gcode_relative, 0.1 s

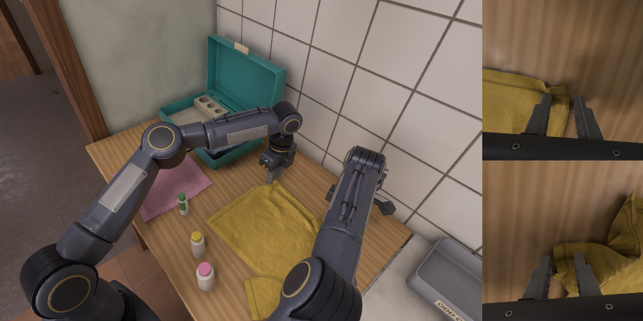R 659 -43 30, -2 0 -100, -97 -23 2, 28. L 646 179 28, -4 0 -100, 100 6 -4, 28. Base. Camera 182 -180 670, 47 53 -71, 77 -64 3

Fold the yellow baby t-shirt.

T1 G91 G1 X-0.3 Y0.2 Z-4.7
T2 G91 G1 X0.1 Y0.1 Z-4.1
